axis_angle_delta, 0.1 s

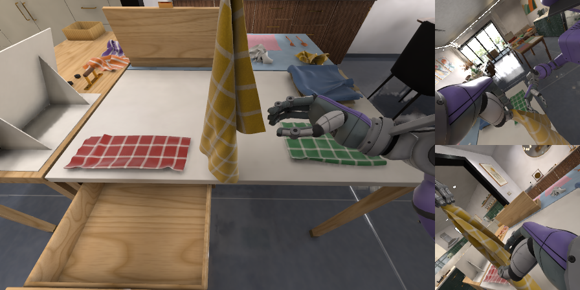R 417 -117 1037, -9 98 -18, 100 9 0, 37, tips 15 21 124, 21 73 125, 4 73 125, -12 73 121. L 472 -14 1258, 3 -14 -99, -3 99 -14, 0, tips 16 -43 122, 22 -56 126, 4 -54 124, -13 -51 122. Base. Head 0 50. Camera 180 0 1251, 64 0 -77, 0 -100 0

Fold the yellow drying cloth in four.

right position: 0.0 0.0 0.0; gripper: 3.7; thumb: 0.0 0.0 0.0; index: 0.0 0.1 0.0; middle: 0.0 0.0 0.0; ring: 0.0 0.0 0.0
left position: 0.0 0.0 0.0; thumb: 0.1 -1.4 -0.6; index: -0.1 1.2 -0.4; middle: 0.0 0.3 -0.2
head: 0.1 -0.2
